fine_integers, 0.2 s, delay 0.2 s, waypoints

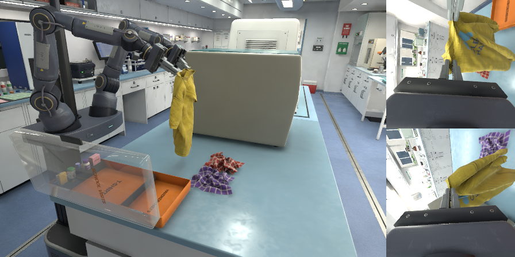R 628 -34 458, 84 16 -52, -53 1 -85, 2. L 627 84 455, 77 -43 -48, -53 0 -85, 7. Base. Camera 1077 -946 579, -35 87 -34, 93 38 2
62760,-3411,45755,-16253,15048,-7396,186,62723,8391,45527,-14734,18968,-13156,692,0,0,0

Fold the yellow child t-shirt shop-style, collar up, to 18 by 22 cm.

64612,-2658,45755,-16292,15063,-7395,236,64952,8217,45527,-14731,18962,-13158,771,8,5,0
